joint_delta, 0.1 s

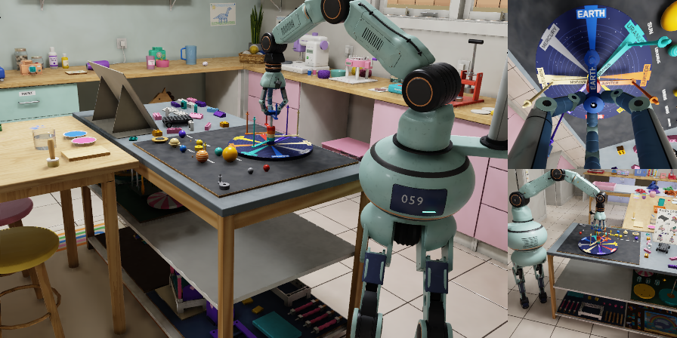R joints 126 56 69 8 61 -34, -401 -512 918, 0 1 -100, -11 -99 -1, 27, tips 0 -19 146, 20 12 146, -19 11 146. Torso joints 260. Base. Camera 1385 -169 1331, -92 -21 -34, -23 97 2

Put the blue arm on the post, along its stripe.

R498515505502481499485t500510496i486493494m513493494 B500500500
